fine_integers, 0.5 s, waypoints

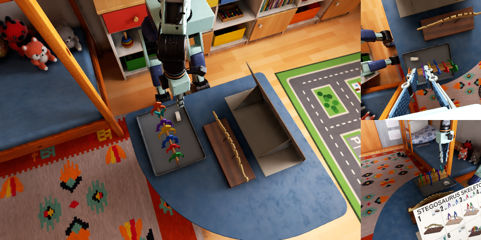R 451 -144 247, 0 4 -100, 100 3 0, 22. Base. Camera 824 -275 949, -38 15 -91, 35 94 0
45143,-14433,24712,-21703,-22380,-433,2214,0,0,0

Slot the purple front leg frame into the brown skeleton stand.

44924,-21189,19014,-22267,-22201,-107,2215,-3,2,0
